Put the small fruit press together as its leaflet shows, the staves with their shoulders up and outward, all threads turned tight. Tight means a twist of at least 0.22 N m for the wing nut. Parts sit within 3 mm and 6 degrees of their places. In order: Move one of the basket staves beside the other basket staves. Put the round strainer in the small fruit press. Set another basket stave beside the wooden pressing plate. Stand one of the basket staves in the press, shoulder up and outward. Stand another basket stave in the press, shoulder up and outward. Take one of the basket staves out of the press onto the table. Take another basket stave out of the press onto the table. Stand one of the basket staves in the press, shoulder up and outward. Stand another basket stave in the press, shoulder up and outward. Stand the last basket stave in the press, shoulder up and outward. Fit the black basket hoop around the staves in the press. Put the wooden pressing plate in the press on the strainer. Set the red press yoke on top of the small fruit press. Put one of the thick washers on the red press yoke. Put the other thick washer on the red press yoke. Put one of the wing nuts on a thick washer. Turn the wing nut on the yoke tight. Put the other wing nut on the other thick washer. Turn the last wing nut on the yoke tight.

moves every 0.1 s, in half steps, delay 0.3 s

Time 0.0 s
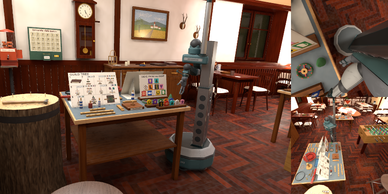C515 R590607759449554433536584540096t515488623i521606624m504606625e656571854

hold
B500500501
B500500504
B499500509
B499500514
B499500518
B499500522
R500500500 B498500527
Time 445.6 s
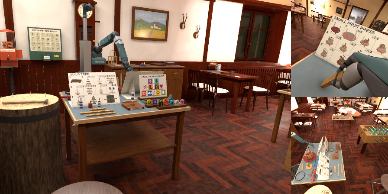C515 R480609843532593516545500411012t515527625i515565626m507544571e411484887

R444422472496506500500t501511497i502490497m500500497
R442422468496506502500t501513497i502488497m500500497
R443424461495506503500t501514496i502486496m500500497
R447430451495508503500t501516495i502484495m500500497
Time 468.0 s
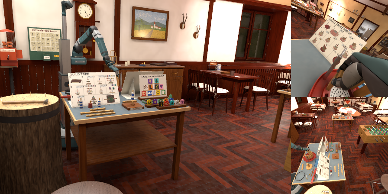C515 R428596827520598509567493426012t515528624i515564625m506545563e354475868

hold
R500502500501500502500
R502506499t500507498i501494498
R502506499501500502500t500502500i500498500
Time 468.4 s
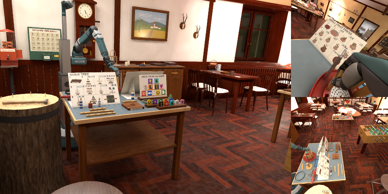C515 R428596827520598509567493426012t515528624i515564625m506545563e355475868

Rt500499500i500501500
Rt500497500i500503500
Rt500497500
Ri500502500
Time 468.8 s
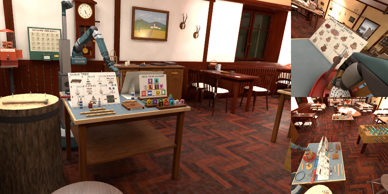C515 R428597826519598509568494427013t515528625i515565625m506545563e355475868

Rm500499502
Rm500499505
Rm500498507
Rm500498505
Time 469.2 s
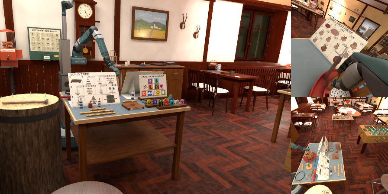C515 R428597827519598509568494427017t515525625i515568625m506545563e355475868

Rm500498504
Rm500499503
Rm500500502
R501496502i500501500m500500502
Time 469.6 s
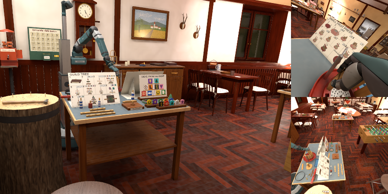C515 R428597827519598509568494427016t515525625i515568625m507542569e355475868

R502478504m500501502
R501456502502502499500t500498500i500502500
R489440496509510500500
R475436490517520503500t500499500m500501501
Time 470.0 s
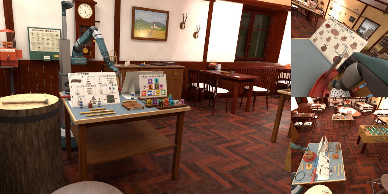C515 R428596827519598509568494427016t515525625i515569625m507542572e354474868

R457438481529534506500
R445444474537546506500m500501501
R438446473538552508500
R434446475538554508500
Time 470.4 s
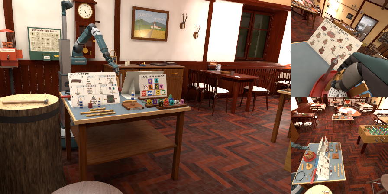C515 R425584826519597516559502419019t515523625i515571626m507543573e346466871

R435450476536554509500
R435458476534554510500
R435474476532556511500
R438492477532558511500
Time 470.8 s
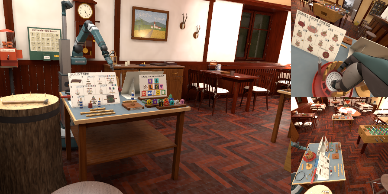C515 R412572821524591534524528407019t515523625i515571626m507543574e337459872

R438514479530558512500
R440534478529556514500
R439550481528558515500
R441560480526558516500
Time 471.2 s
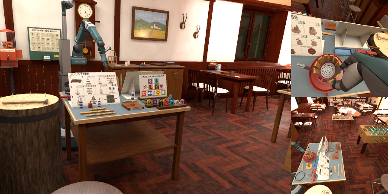C515 R399567817534584542483550415019t515523625i515571626m507543574e333458870

R443564484524558517500
R444564485522558518500
R446564484521558521500
R446564486520558522500
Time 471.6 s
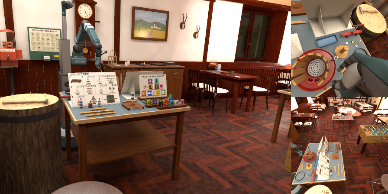C515 R387578813543580542445560442019t515523625i515571626m507543574e334464861

R448564485519556524500
R448564485520556526500
R451566486518556527500
R453566485517556530500
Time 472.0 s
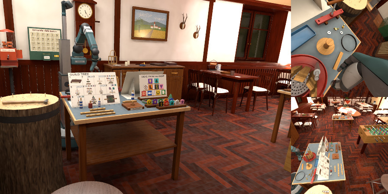C515 R375592809547581534418555482019t515523625i515571626m507543574e336473851

R454564487516554532500
R454566487514554533500
R452566488513552536500
R453564490513548536500
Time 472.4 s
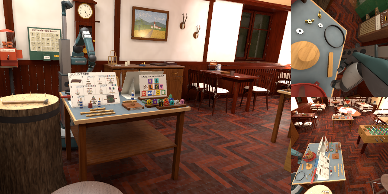C515 R363607804541587526410535525019t515523625i515571626m507543574e337488839

R465550493510536529500
R476534496508524521500
R486520498504514513500
R493512499502508508500
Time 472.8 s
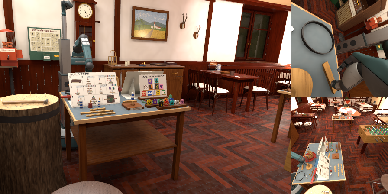C515 R353621801527594522420509560019t515523625i515571626m507543574e336506831

R497506499
R499502498500502500500
hold
R500500500500500500500
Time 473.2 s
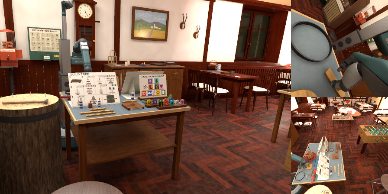C515 R349625801520595522426500568019t515523625i515571626m507543574e335511829

hold
hold
R498518505497504504500
R498536510494508505500
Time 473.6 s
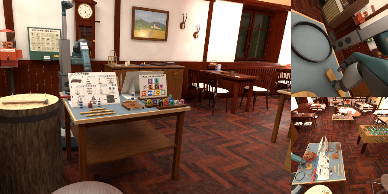C515 R349625801520595522426500568019t515523625i515571626m507543574e335511829

R499540512492508506500
R500534509494508505500
R500520504
R501508502
